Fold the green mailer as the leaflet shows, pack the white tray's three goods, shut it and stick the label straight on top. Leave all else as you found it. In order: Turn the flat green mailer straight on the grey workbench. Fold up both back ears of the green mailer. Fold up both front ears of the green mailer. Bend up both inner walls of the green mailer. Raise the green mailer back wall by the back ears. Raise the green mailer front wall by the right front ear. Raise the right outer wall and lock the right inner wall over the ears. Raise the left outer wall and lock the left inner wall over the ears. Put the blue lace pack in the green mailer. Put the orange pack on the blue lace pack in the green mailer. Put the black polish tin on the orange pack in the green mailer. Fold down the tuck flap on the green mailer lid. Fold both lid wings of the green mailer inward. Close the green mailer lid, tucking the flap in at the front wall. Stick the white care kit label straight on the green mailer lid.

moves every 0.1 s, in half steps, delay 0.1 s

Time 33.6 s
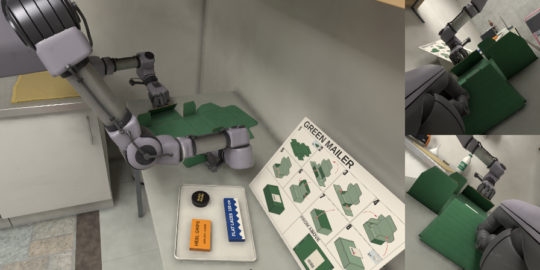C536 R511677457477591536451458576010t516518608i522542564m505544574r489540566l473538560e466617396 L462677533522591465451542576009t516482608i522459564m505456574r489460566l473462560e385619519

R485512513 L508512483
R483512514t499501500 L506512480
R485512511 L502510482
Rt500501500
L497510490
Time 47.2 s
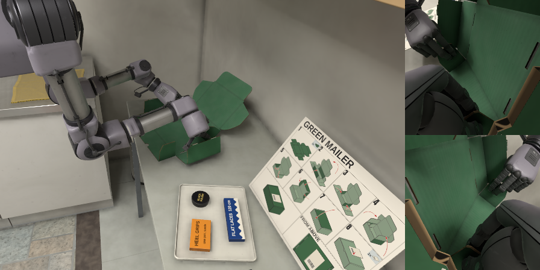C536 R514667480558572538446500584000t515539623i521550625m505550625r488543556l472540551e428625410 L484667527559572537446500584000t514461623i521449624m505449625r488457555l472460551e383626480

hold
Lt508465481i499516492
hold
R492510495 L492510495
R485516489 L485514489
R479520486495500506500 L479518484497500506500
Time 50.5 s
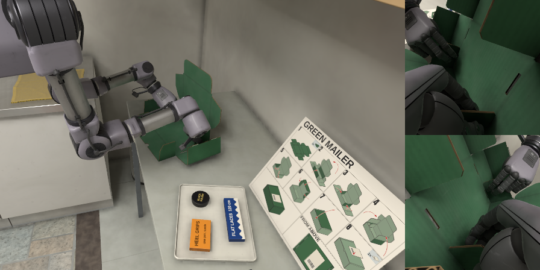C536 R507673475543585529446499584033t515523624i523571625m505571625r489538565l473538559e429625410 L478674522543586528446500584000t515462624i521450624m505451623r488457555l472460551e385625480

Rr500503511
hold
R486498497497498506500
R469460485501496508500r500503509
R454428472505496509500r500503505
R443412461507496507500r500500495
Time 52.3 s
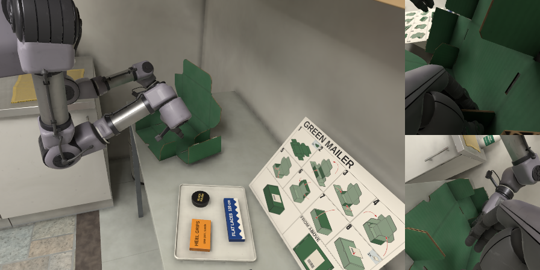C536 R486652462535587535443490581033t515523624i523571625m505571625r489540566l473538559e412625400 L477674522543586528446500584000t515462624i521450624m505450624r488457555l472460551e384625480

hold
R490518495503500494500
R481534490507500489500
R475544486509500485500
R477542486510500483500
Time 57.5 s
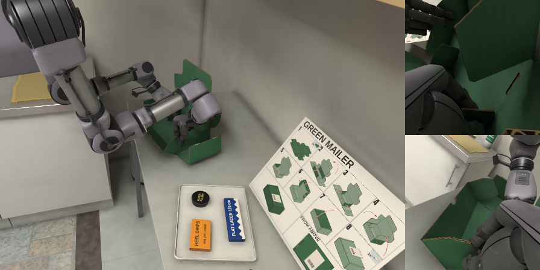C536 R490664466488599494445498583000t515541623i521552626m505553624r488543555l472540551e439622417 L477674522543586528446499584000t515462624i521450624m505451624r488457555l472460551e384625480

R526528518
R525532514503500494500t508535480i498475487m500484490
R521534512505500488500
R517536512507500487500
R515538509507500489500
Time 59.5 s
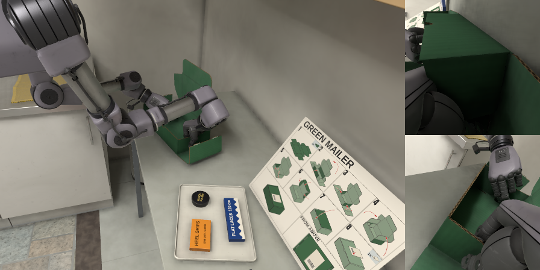C536 R498673471494600497445499583000t516541623i521552626m505553625r488543555l472540551e445621419 L478674521564563544443500582000t515461623i521448625m505449625r488457555l472460551e374626471

hold
hold
Lt503483494
Rt500499498i501507502m500508500
Rt498487499
Rt498489498i501516503m500512503
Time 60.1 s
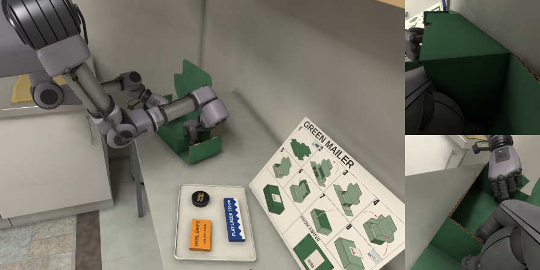C536 R498673471495600497445500583004t515538622i521556627m505558624r488543555l472540550e445621419 L478674521564563544443500582000t515461624i521448625m505449625r488457555l472460551e374626471

Rt497484498i501516502m500517505
Rt499494500i501515501m500517504
Rt500499502i501514500m500517503
Rt501503503i501513500m500518502
Ri501513500m500518501
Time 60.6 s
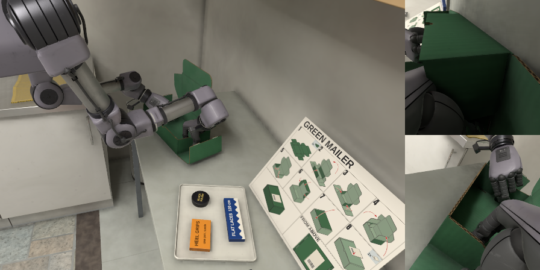C536 R498673471496600497444500583038t513527623i523575629m505584631r488543555l472540550e445621419 L478674521564563544443500582000t515461624i521448625m505449625r488457555l472460551e374626471

Ri501513499m500518499
Rt500501500i501514499m500518498
Ri501514498m500518497
Ri501513497m500518495
Ri501514497m500518494
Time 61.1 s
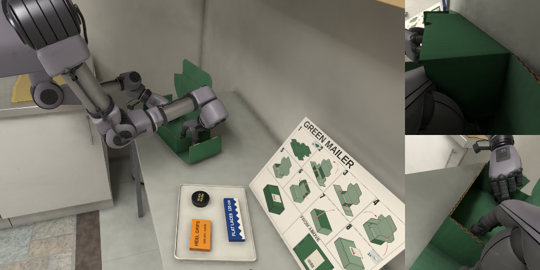C536 R498673471496600497444500583060t514528624i525594628m505614628r488543555l472540550e445621419 L478674521564563544443500582000t515461624i521448625m505449625r488457555l472460551e373625471

R496482498500500500500i501514496m500517493 Lt504483493m500508496
R496440498502500498500i501513496m500517491
R500406496504500498500i501512495m500514491
R503398490508502499500i501510496m500511492
R516418473514504501500m500506495
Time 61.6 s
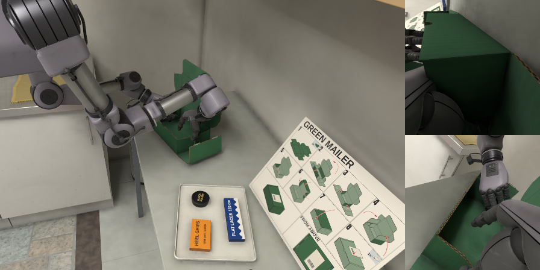C536 R498656470498600501445498583081t514528624i526610623m505639615r488543555l472540551e444621419 L478674521564563544443500582000t515461623i521448625m505449626r488457555l472460551e373626471

R537450449519506510500i501507497m500503497
R553478428525508516500t500499500i501507496
R557490423528510519500i501507496
R549502430532510519500i501508495
R541514444533510517500i501510493
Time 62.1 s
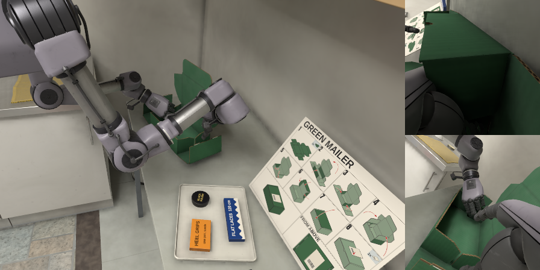C536 R510649455487596523453473584089t514528624i528621617m505642612r488543555l472540551e460620389 L478674521564563544443500582000t515461623i521448625m505449626r488457555l472460551e373626471

R528530458533508517500i501509493
R516546477533504517500i501510492
R507558487535502517500
R503562494535502517500
R498566496531502517500
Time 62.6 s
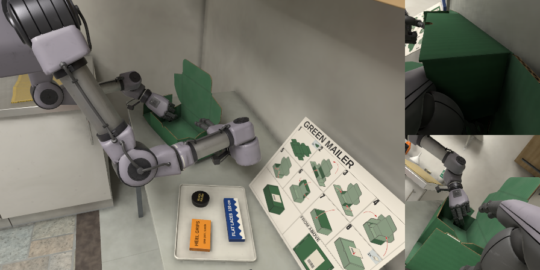C536 R514660450474582551462443573095t514528624i529634607m505642612r488543555l472540551e467616379 L478674521564563544443500582000t515461623i521448625m505449626r488457555l472460551e373625471

R498564498529500515500
R498552498525500512500
R498532496515500507500
hold
hold
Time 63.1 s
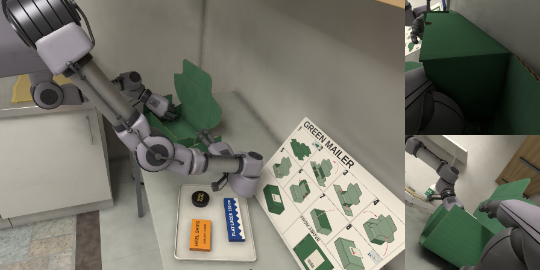C536 R513670451467569565468427561096t514528624i529634607m505642612r488543555l472540551e475612388 L478674521564563544443500582000t515461623i521448625m505449626r488457555l472460551e373625471

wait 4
R498500498
hold
hold
R493512507
R488522517
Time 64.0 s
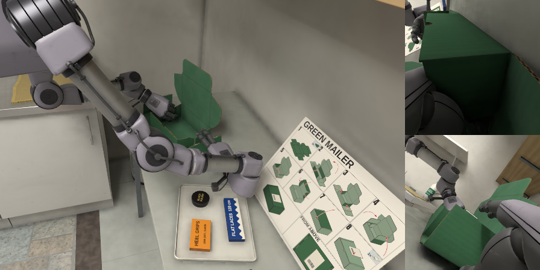C536 R513670451467569564468428561096t514528624i529634607m505642612r488543555l472540551e475613388 L478674521564563544443500582000t515461623i521448625m505449626r488457555l472460551e373625471

R486520521
R486512517
R487506513
R489500513 Lt505483493i499509496
R491490509500498500500
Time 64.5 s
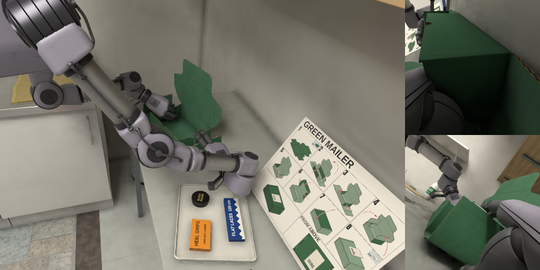C536 R510674456467569564468428561095t514528624i529634607m505642612r488543555l472540551e473614391 L478674521564563544443500582000t515461623i521448625m505449626r488457555l472460551e373625471

R493480505t499498501
R493474505500496500500t499500500
R491474507t499499501
R489470513500496502500t500499501
R487472515500494502500
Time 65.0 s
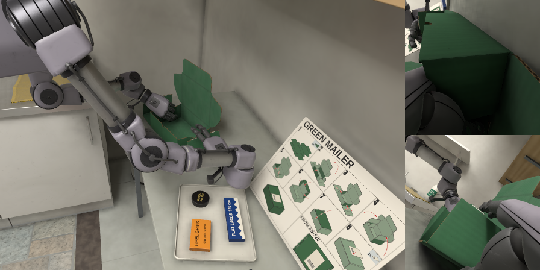C536 R509668458466569563467428561096t513525625i529634607m505642612r488543555l472540551e469616389 L478674521564563544443500582000t516461623i521448625m505449626r488457555l472460551e373626471

R484474519500492500500t500500501
R484476521500490500500t500502500
R480482524500490500500t501504500
R482486526500492500500t501506499
R477492528500494500500t501508498
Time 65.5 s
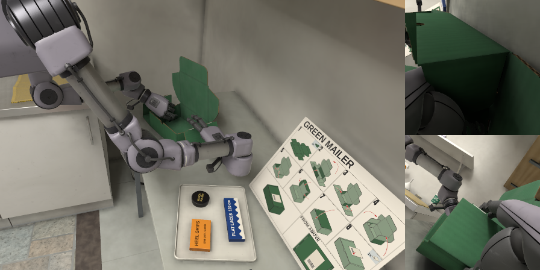C536 R504662464461570560462428558096t513523626i529634607m505642612r488543555l472540551e467617392 L478674521565562544444500583000t516461624i521448625m505450625r488457555l472460551e373626471

R477496528498496500500t502509497
R477500530494498495500t502509496 Lm500505497
R477502530491500493500
R482502520
Rt501513499
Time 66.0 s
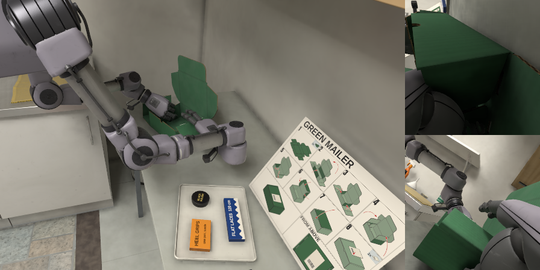C536 R500661470462574555458433561096t514521624i529634606m505642612r488543555l472540551e462619396 L478674521565562545444500583000t517462624i521448625m505451625r488457555l472460551e373626471

Rt501516500
hold
hold
hold
Rt499503498i499493506m500491506 Lt502482493
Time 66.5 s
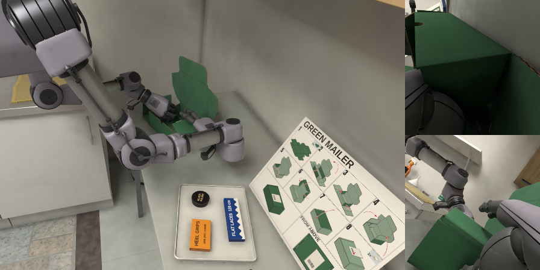C536 R500661470462574555458433561096t514525626i529634606m505642612r488543556l472540551e462620396 L478674521565562545443500582000t517462624i521448625m505451625r488457555l472460551e373626471

Rt499503497i499494505m500484510
Rt499503496i498485510m500484510
Rt500506496i498485509m500483508
Rt500508498i498485508m500483507
Rt501510500i498484506m500482505
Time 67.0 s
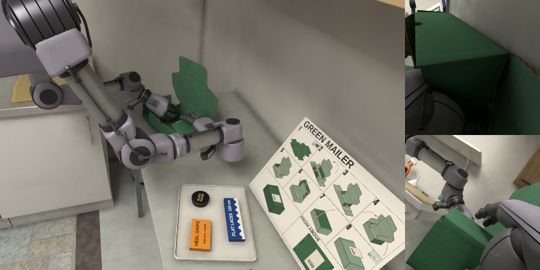C536 R499661471462574556458433561078t513523623i527615619m505617626r488543555l472540551e462620396 L478674521565562545443500582000t516462624i521448625m505450625r488457555l472460551e373626471

Rt502515500i498484505m500482504
Rt502515500i498483504m500482503
Rt502515500i498483503m500482502
R498502502t501511499i499487501m500482500
Rt501506499i499491500m500485499
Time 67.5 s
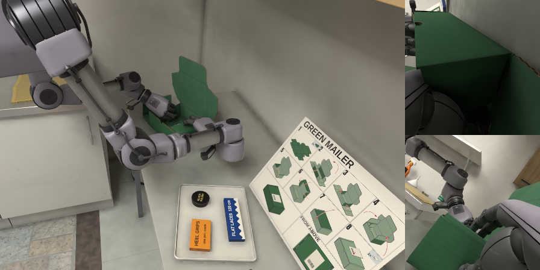C536 R499661471462574556458433561045t514532626i525591626m505593630r488543555l472540551e462619396 L478674521565562545443500582000t516462624i521448625m505450625r488457555l472460551e373626471

Rt500502497i499491499
R498502500500500500500t500498495i499491499
Rt499493495
hold
Rt500501503i501507501
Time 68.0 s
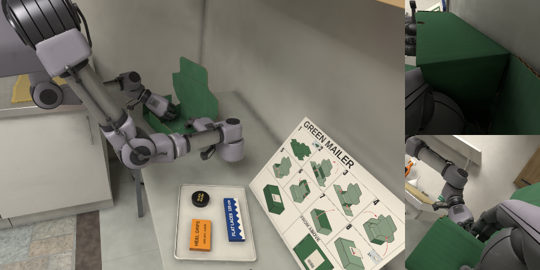C536 R499661471462574556458433561040t514525622i523579624m505582629r488543555l472540551e462619396 L478674521565562545443500582000t516461623i521448625m505450625r488457555l472460551e373626471

Rt501508504i501507501
R496502502492500495500
R493502505479500486500
R491502509472500481500m500498500
R491504509468500479500
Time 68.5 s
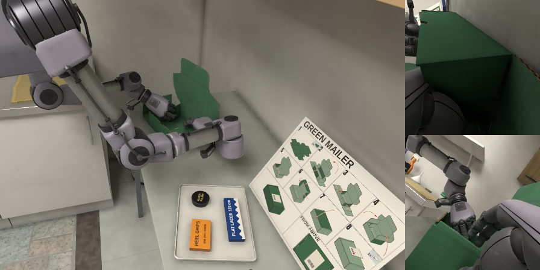C536 R499662471467581548454441567041t514527626i524585625m505582629r488543555l472540551e458621398 L478674521564562545443500582000t516461623i521448625m505450625r488457555l472460551e373625471

R493506507468500479500t500504499
R491508507468500479500 Lm500505498
R491510509468500477500
R491514509468500477500
R491518507474500482500
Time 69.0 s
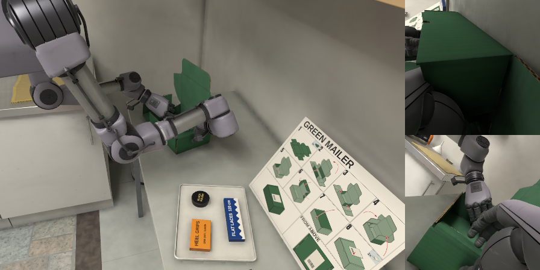C536 R498664472484596524446472579041t514527626i524585625m505581629r488543555l472540551e450622409 L478674521564562545443500582000t516461623i521448625m505449626r488457555l472460551e373625471

R493520505481500488500
R494518501489500493500
R494516499492500497500m500496500
Rt500503499m500494500
hold
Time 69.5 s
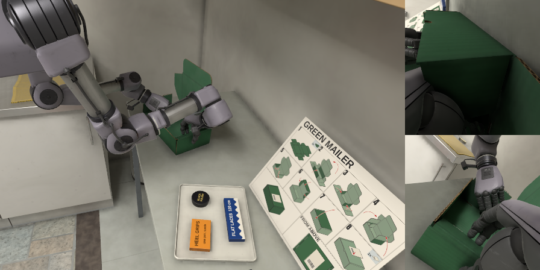C536 R498666473492599513444485581043t514527626i524585625m505585629r488543555l472540551e447622414 L478674521564562545443500582000t516461623i521448625m505449626r488457555l472460551e373625471

Rt500505499i500499500m500497500
Rt504527494i499487500m500486497
Ri499493502
Rt504524494i499484498m500484497
Ri498483498
hold
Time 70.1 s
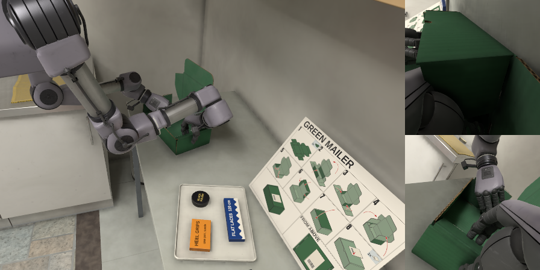C536 R498666473492599513444485581039t515529626i524582626m505585628r488543555l472540551e447622414 L478674521564562545443500582000t516461623i521448625m505449626r488457555l472460551e373625471

Ri499485499m500486498
Rt503524494i499486499
Rm500486497
hold
hold
Rt502518495i499492499m500492498
Rt504526492i499486499m500485498
hold
Rm500485498
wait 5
R494518499490500495500
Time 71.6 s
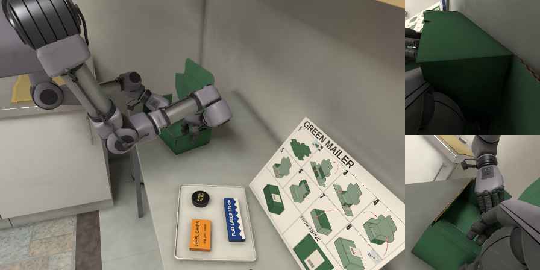C536 R498666473492599513444485581039t514529626i524582626m505584627r488543555l472540551e447622414 L478674521564562545443500582000t516461623i521448625m505449626r488457555l472460551e373625471

R492524501483500490500
R492528501481500492500
R494532501480500498500
hold
hold
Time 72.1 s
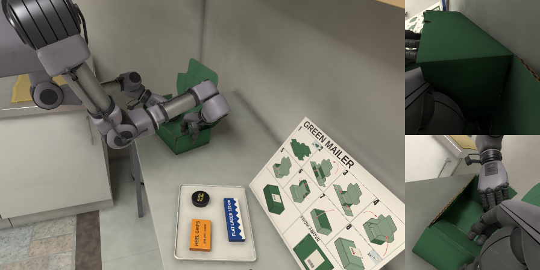C536 R498666474494600504442493581039t515528627i524581626m505583625r488543555l472540551e446620419 L478674521564562545443500582000t516461623i521448625m505450626r488457555l472460551e373625471

hold
Rt500499500i501508500m500504500
Rt500499500i501513499m500507500
Rt500501500i502516499m500508500
Rt500502500m500501501
